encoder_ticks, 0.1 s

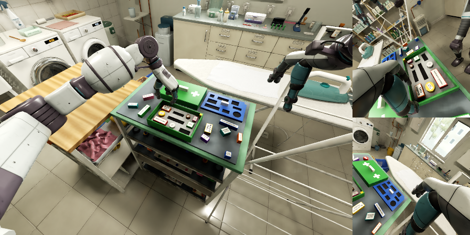R joints 73 61 -30 131 -121 97 -130, 606 -282 277, 0 0 -100, 100 0 0, 119, tips 21 -14 152, 30 130 154, 6 130 155. L joints 82 38 -55 91 89 -88 -57, 714 138 90, 5 15 -99, 21 96 15, 34, tips 21 -19 153, 22 -93 154, 9 -54 91. Torso joints 477. Camera 193 10 575, 64 9 -77, 14 -99 0
2875,2745,1702,3543,667,3154,571,119,21,-14,152,30,130,154,6,130,155,2984,2481,1418,3088,3065,1047,1395,34,21,-19,153,22,-93,154,9,-54,91,477

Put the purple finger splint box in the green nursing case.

2876,2744,1701,3542,666,3154,571,119,21,-14,152,30,130,154,6,130,155,2987,2482,1445,3023,3062,1076,1407,30,21,-23,153,22,-92,154,9,-54,93,477
